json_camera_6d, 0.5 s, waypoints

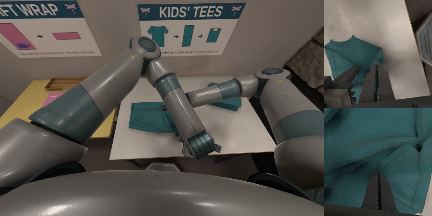R 96 78 728, 1 40 92, 15 -91 40, 3. L 119 153 583, 2 17 98, -15 98 -17, 4. Base. Head 3 56. Camera 673, 0 -56 -83
{"right": {"position": [0.096, 0.078, 0.728], "rotation": [-0.988, -0.137, 0.069, 0.153, -0.905, 0.396], "gripper": 0.003}, "left": {"position": [0.119, 0.153, 0.583], "rotation": [0.989, 0.140, -0.046, -0.146, 0.975, -0.167], "gripper": 0.004}, "base": [0.000, 0.000, 0.000], "head": [0.052, 0.977]}

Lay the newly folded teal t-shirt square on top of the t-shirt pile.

{"right": {"position": [0.095, 0.078, 0.727], "rotation": [-0.988, -0.137, 0.069, 0.153, -0.905, 0.396], "gripper": 0.024}, "left": {"position": [0.118, 0.153, 0.583], "rotation": [0.989, 0.140, -0.046, -0.146, 0.975, -0.166], "gripper": 0.006}, "base": [0.000, 0.000, 0.000], "head": [0.053, 0.977]}
